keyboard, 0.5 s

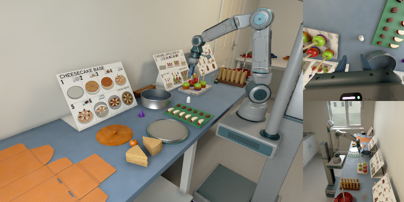R 280 360 1240, -10 99 5, -41 0 -91, 42. Base. Camera 544, 1 42 91, 100 -3 0

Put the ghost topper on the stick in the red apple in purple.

> a1 f85 s40 k2 e3 l5
